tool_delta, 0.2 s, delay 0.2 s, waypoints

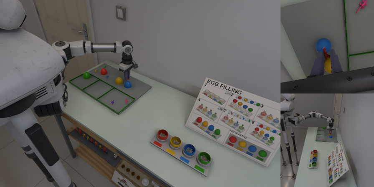R -59 668 944, 0 100 0, -57 0 -82, 16. Base. Camera 761, 3 65 76, 100 -5 0

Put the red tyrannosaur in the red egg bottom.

R618564499500500501494 B500500500
